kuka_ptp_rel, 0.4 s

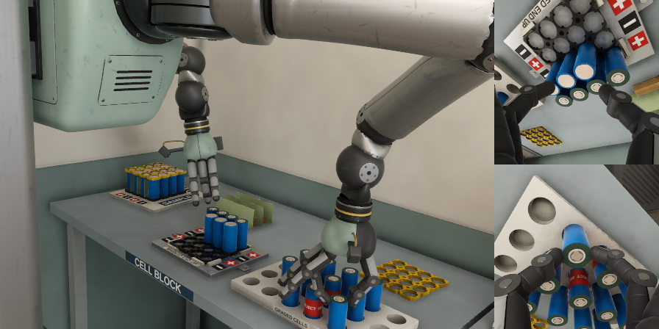R joints 88 65 -124 122 -58 -17 12, 350 -315 79, -3 3 -100, -64 76 5, 26, tips 0 -22 144, 23 98 133, 0 21 146, -23 98 133. L joints 84 42 -106 115 -61 -11 24, 448 117 137, 5 -22 -97, 72 69 -12, 47, tips 0 33 145, 23 -93 137, 0 -31 146, -23 -100 131. Torso joints 892. Base. Camera -371 -715 511, 73 64 -25, 67 -74 5

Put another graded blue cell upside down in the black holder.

R: PTP_REL {A1 2.69, A2 1.55, A3 1.36, A4 2.71, A5 -3.63, A6 1.48, A7 1.84}
R: GRIP(10.5)
R: SET_thumb({thumb_x 0.0, thumb_y 1.1, thumb_z 0.1})
R: SET_index({index_x 0.0, index_y -8.0, index_z 5.3})
R: SET_ring({ring_x 0.0, ring_y -7.9, ring_z 4.7})
L: PTP_REL {A1 -3.21, A2 11.72, A3 2.51, A4 1.43, A5 9.99, A6 8.69, A7 -11.77}
L: GRIP(47.9)
L: SET_index({index_x 0.0, index_y -5.6, index_z -5.3})
L: SET_ring({ring_x 0.0, ring_y -1.9, ring_z -2.4})
